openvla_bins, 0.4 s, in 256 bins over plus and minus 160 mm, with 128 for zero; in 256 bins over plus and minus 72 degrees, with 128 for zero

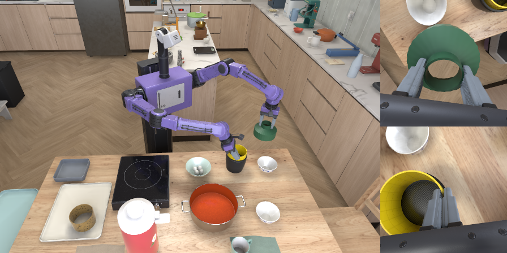R 263 171 1436, 50 75 43, -19 58 -79, 5. L 445 -12 1488, -1 79 61, -89 -29 35, 57. Base. Camera 1158, 1 -79 -62

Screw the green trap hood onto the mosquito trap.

128 129 129 128 128 128 122 128 128 128 128 128 128 127 128 128 128
